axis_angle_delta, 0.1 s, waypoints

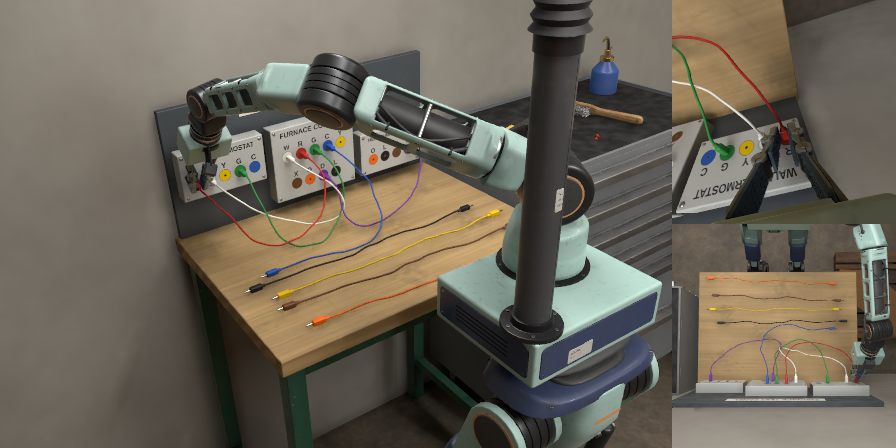R 717 345 166, 57 1 -82, -1 100 0, 15. Base. Camera -622 742 785, 77 -42 -48, -51 -86 -6

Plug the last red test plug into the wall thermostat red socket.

position: -0.2 0.0 0.1; rotation: -0.38 0.86 -0.35 0.1; gripper: 2.1
base: 0.0 0.0 0.0
